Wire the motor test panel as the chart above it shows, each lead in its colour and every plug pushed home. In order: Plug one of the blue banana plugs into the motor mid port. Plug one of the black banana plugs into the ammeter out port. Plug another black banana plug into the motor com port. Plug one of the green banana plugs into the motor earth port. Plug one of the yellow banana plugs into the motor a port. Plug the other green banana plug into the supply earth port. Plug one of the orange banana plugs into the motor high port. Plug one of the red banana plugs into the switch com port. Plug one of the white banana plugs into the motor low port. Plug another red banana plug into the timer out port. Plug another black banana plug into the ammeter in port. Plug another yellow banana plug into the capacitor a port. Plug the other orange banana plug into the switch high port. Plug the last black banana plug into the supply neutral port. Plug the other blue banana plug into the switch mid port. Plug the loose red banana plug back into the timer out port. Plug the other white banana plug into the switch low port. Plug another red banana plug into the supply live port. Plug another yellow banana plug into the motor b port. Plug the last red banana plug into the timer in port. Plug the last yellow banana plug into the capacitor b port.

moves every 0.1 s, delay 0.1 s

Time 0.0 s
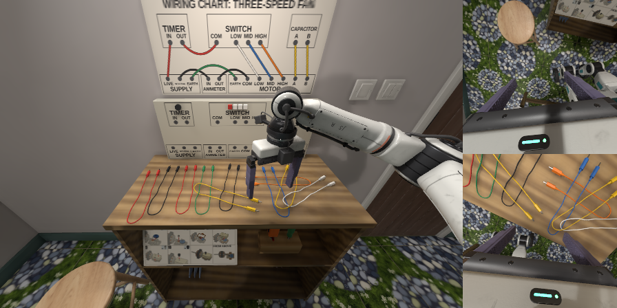C533 R533588340500600500595500531128e600543313 L393588254500600500595500531128e375524181 E481533

hold
B504500495
B514500482
B528499465
R501502502 L500501503 B541498450
B549497440
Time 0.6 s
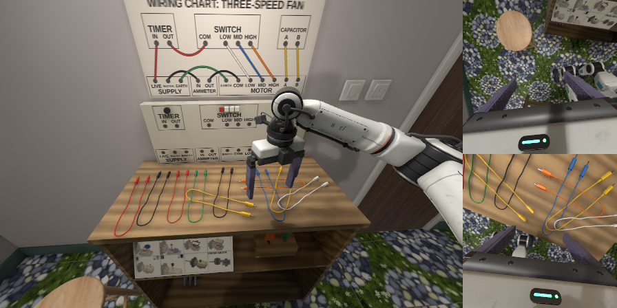C532 R533588340500600500595500531128e600543313 L393588254500600500595500531128e375524181 E481533

L500500502 B552497435
B550497436
B545498443
B536498455
R500499499 B524499470
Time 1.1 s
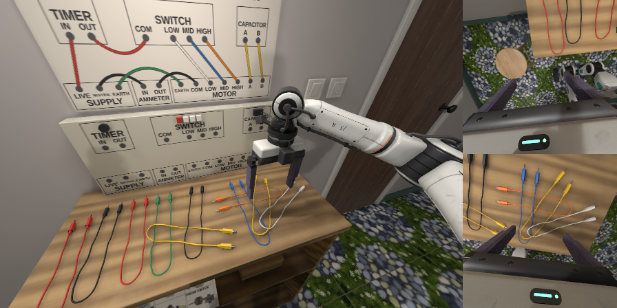C533 R533588339500600500595500531128e599543312 L393588254500600500595500531128e376525177 E481533

B510500486
R499498498 L500499497
hold
R500500500
hold
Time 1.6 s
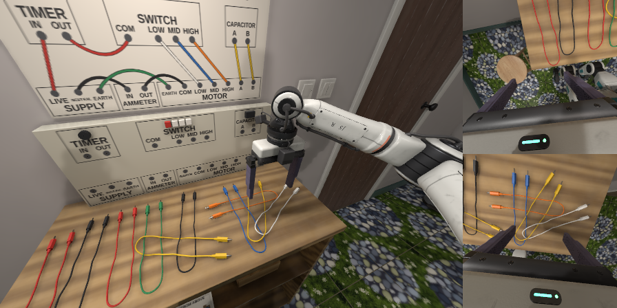C532 R533588340500600500595500531128e600543313 L393588254500600500595500531128e375524181 E481533

hold
hold
E501500
E516502
E543504
E568507
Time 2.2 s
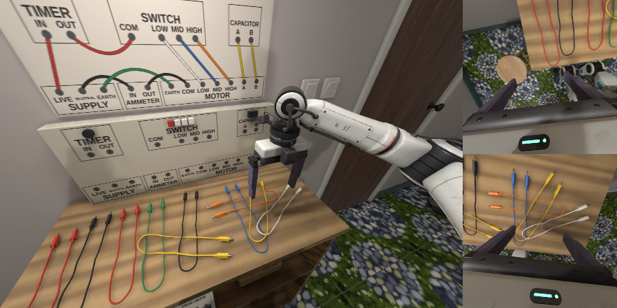C533 R537588338500600500596500528128e602543309 L393588258500600500596500528128e373524185 E483533

E576508
E559506
hold
hold
hold
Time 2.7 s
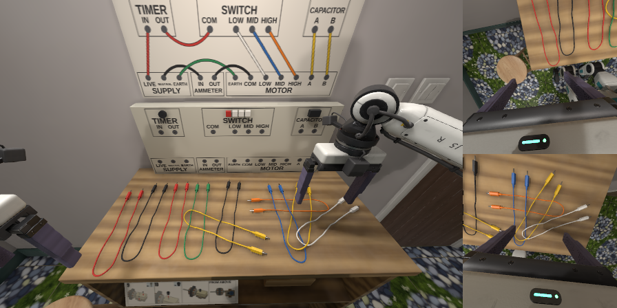C535 R568588323500600500600500497128e621542275 L407587290500600500600500497128e365523227 E501535

hold
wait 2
R501499500501500500500 L501499502501500500500
R508492503507498500500e510493488 L510490513507502500500
R515484505515496500500e519487476 L519481525515504499500
R520480506519495500500e523489466 L525475531519505499500e498517513
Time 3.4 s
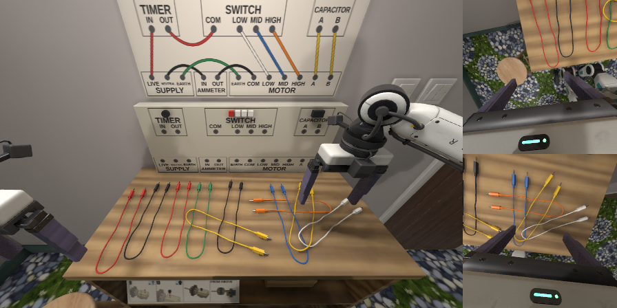C535 R571586323500600508600500499128e626540269 L410585294500600508600500495128e364526229 E501535

R522478506520495501500 L527472534520505499500e500503512
R523474508522495502500 L529471538521505498500e503478503
R525471508525494502500 L534466543525506497500e506469499
R526470508526494503500 L536462543526507496500
R522475507521495503500 L531467537522506496500
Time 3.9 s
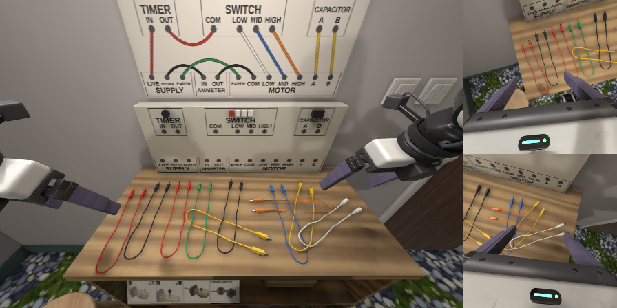C535 R582573327496590544600500508128e636538248 L424570312506590543599501486128e366519232 E501535

R515481505515496502500 L522477527516504496500
R506491502 L511489514509502498500
R501497500502499500500
hold
hold
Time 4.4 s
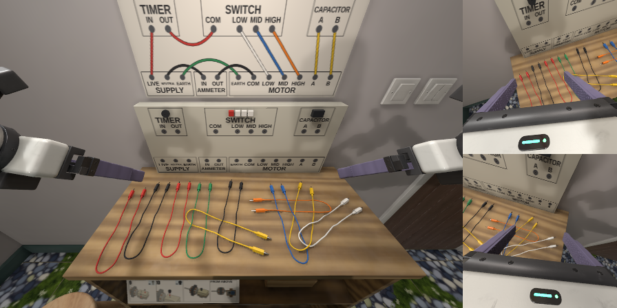C535 R589564328491577564599500515128e639537230 L434559324513577563598501480128e368513233 E501535

hold
hold
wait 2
L499500500
L497499500500499499500
L495499500e498505497
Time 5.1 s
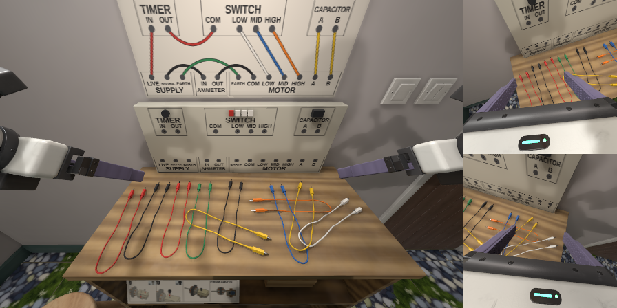C535 R589564328491577564599500515128e639537230 L434560323513577563598500480128e368513233 E501535

L494500499500498499500e498504495
L493500499500497499500e498505495
L491499499500497499500e497508494
L490499499501497499500e498509494
L490500499501497498500e498511494
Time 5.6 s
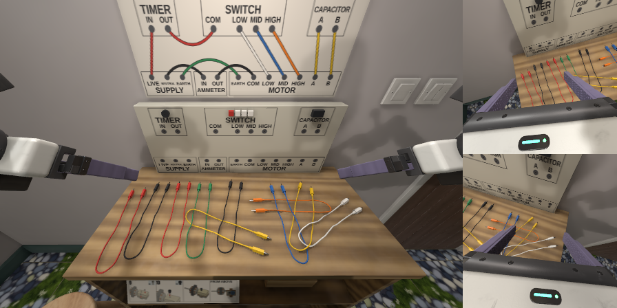C535 R589565328491577563599500515128e639537230 L430559323512576564599498484128e366518230 E501535

L491501498500497498500e497512495
L491501499500497498500
L493501499500497498500
L495502499500497498500e497514499
L497502498500498497500e498518502
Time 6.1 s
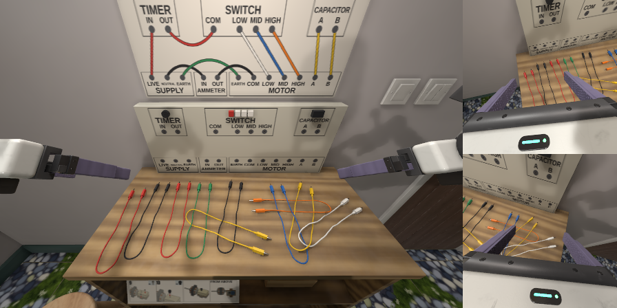C535 R589565328491577564599500515128e639537230 L426559323512575565599494489128e365524228 E501535

L500502499e497518504
L502502500499500498500e498515508
L504503500499501499500e498514509
L505502501e498513510
L507501501500502500500e498511512
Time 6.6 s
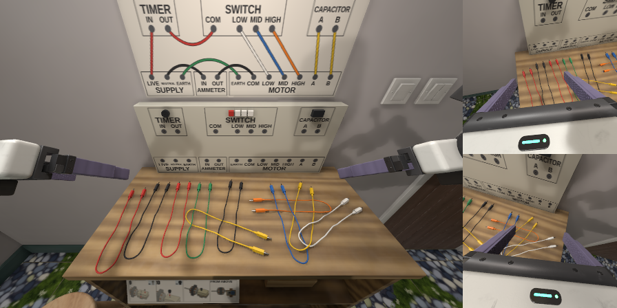C535 R589564328491577563599500515128e639537230 L426560322514575564599490490128e363533232 E501535

L508501501500503500500
L507500501500503501500e500507513
L508500501499503502500e501508516
Re500498498 L508499502500503502500e501502514
Re500501499 L507499502500502503500e501498511
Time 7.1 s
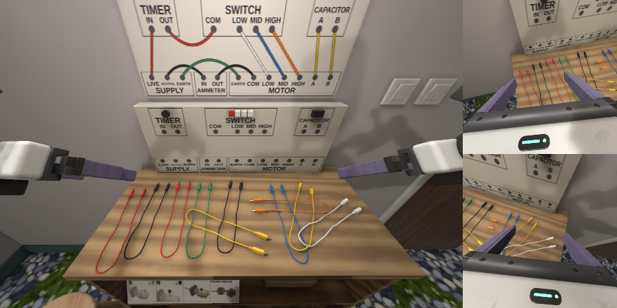C535 R589565329491577564599500515128e639537229 L431562323516576563598492485128e364538239 E501535

L506498501500502503500e503499511
L506498501500503503500e502498511
R500500501e500499499 L504499501500502503500e502497508
Re500502500 L503499500500501503500e501496507
L503498500500501503500e501497506
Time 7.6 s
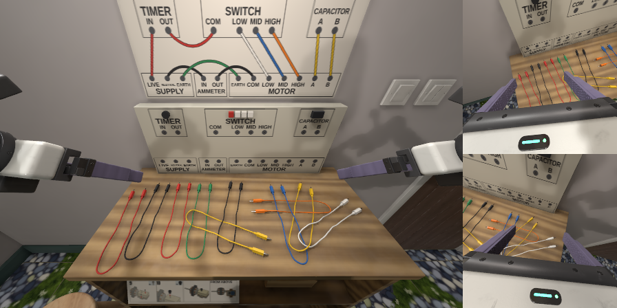C535 R589565329491577564599500515128e639538230 L434561324514577563598497481128e365537244 E501535

L502498501500501502500
hold
hold
hold
L500505510501500500500
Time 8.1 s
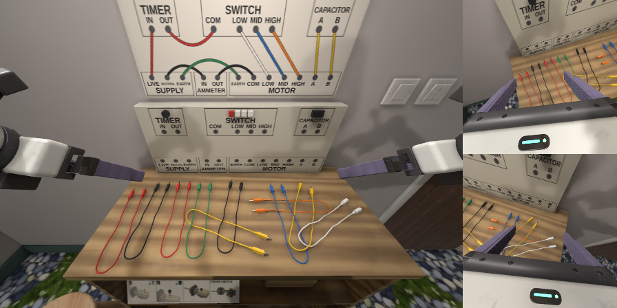C535 R589565329491577564599500515128e639538230 L434560324513577563598500480128e365536246 E501535

L501510520
L501512523
R500500500 L500510520
L500506511
hold
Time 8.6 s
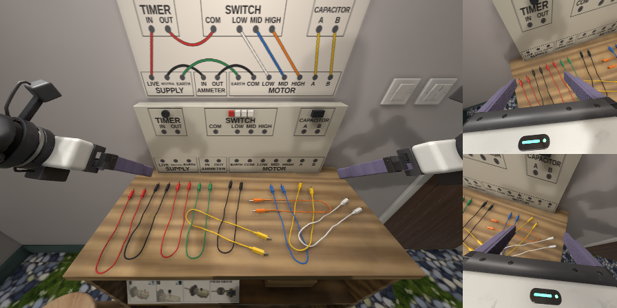C535 R589565329491577563599500515128e639538230 L434565333513577563598500480128e366537251 E501535

hold
L499500500
hold
L500500500500501501500
hold
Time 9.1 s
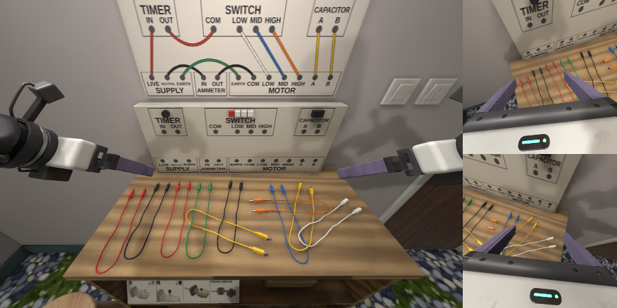C535 R589565329491577564599500515128e639538230 L435565333513576563598500479128e366537251 E501535

L500499500500500500500
hold
hold
R490510506500501500460 L512507505500500500460
R479521513500502500460 L526514510500499500460
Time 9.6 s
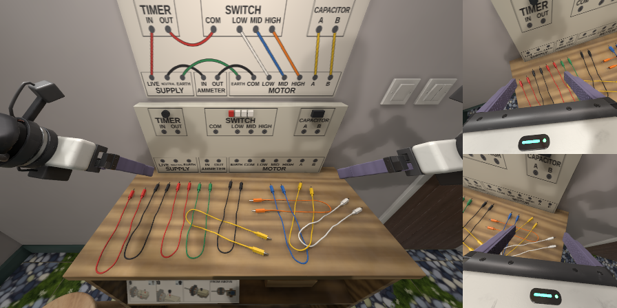C534 R587566330491577564599500514128e639538232 L436566334513576563598500479128e367537254 E501535

R471531520500503500460 L539521516500499500460
R465537523500504500460 L546524518
R461539523500504500460 L550525519500499500500e530507552
R461539524501504500460 L550526519500499500460
R462539524501504500460 L551526519501499500460
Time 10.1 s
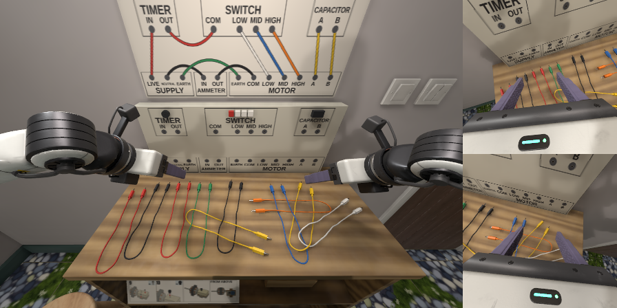C535 R568586342496577564600500507069e631551257 L461579343511577563598501481071e383541280 E501535

R463537522500503500460 L551527519501499499460
R470530518500502500479 L551526519500499499477
R479522513501502500500 L550526519
R490511507 L549526518
R497503502 L547524517501499499500
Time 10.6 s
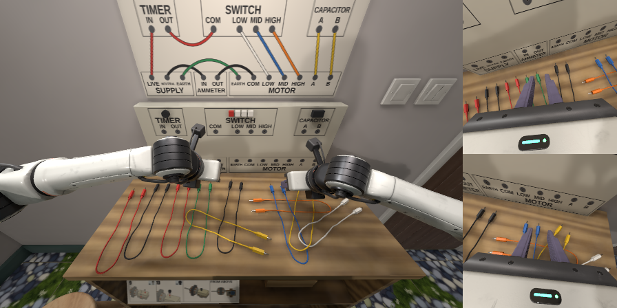C535 R554600351499576565600500503027e620561271 L489593353510577563599500483027e408549299 E501535

L538519514
L527514511
L513507506500500500500
L504502502
hold
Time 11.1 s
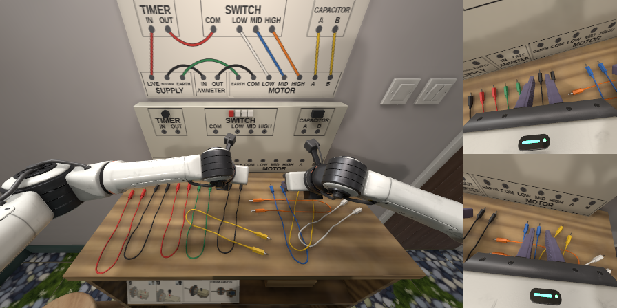C535 R554600351498576565600500503027e620561271 L502600358510577563599500485027e421552303 E501535

hold
hold
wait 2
R499516508499502501500 L501515509500502500500
R499530516 L501529518500503500500
R499532515500502500500 L501532516
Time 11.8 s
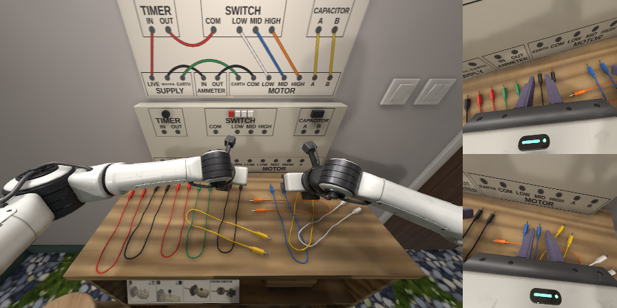C534 R554605353499577564600501501027e619562272 L502604361511577563598500483027e421553303 E501535

R500525509 L501525509
R500514503 L501514503
R500505501
hold
hold
R500506501499500500472 L500503501499501500473
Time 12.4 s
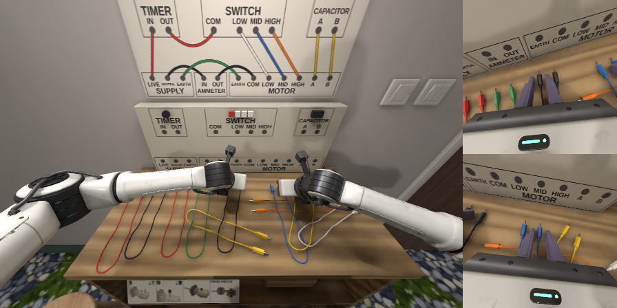C534 R554612357500576565600500500028e617566273 L503612365512576564598500482027e422557303 E501535

hold
hold
hold
hold
hold
